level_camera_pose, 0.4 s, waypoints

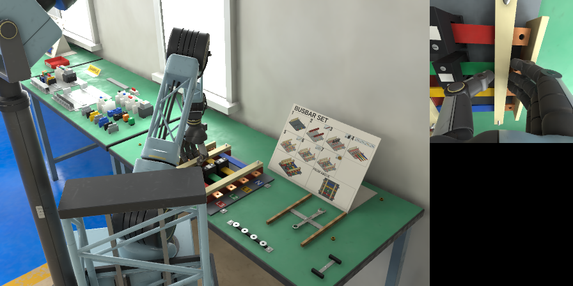R -122 995 1622, -3 100 6, -65 -7 76, 31, tips 0 -28 175, 30 26 177, 0 26 177, -30 27 178. Base. Camera 1066, -2 49 87, 100 4 0
R470749655497600506435493576031t500500500i500500500m500500500r500500500 B500500500

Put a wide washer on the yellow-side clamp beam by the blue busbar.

R470744655497600506435493576034t500497501i500502501m500501500
